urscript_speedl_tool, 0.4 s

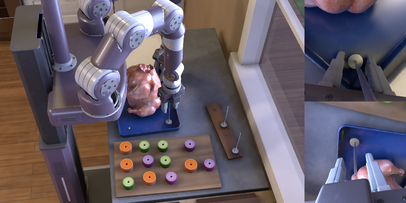R 71 1277 1070, -3 100 6, -88 0 -48, 40. L 30 1373 1340, -27 93 -24, -67 0 74, 40. Base. Camera 2195, 0 76 65, 100 0 0

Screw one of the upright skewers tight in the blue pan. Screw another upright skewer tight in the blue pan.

speedl(in_tool([0.009, -0.004, 0.052, -0.24, -0.42, -1.44]), a=5) # right
rq_move(147) # right
speedl(in_tool([0.000, 0.000, 0.000, 0.00, 0.00, 0.00]), a=5) # left
rq_move(148) # left
set_base([0.000, 0.000, 0.000])
